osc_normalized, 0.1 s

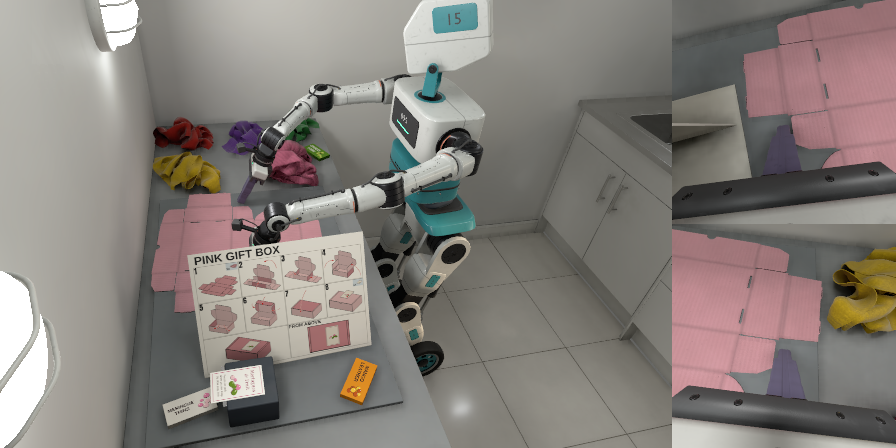R 684 -64 913, 43 -5 -90, -13 -99 0, 0. L 737 344 913, 39 -5 -92, -13 -99 0, 0. Base. Camera 807 1329 1932, -25 -74 -63, -96 28 6

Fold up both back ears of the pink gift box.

[0.000, 0.022, -0.014, 0.000, 0.000, 0.000, 0.99, -0.001, -0.030, -0.013, 0.000, 0.000, 0.000, 1.00, 0.000, 0.000, 0.000]
